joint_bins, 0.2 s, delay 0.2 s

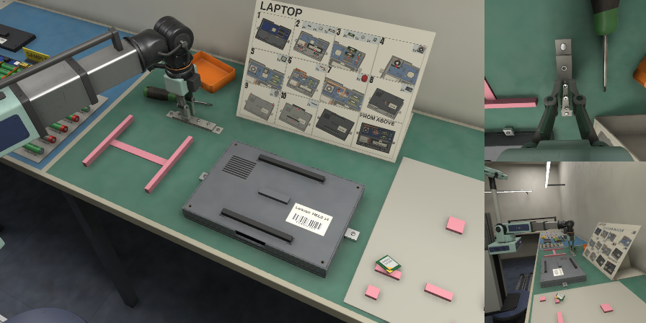R joints 24 91 99 99 0 -91 67, 654 -263 29, 0 1 -100, 100 -2 0, 7. Torso joints 577. Base. Camera -59 -847 820, 58 35 -74, 46 -88 -6

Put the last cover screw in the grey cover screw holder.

128 128 128 128 128 128 128 0 128 128 128 128
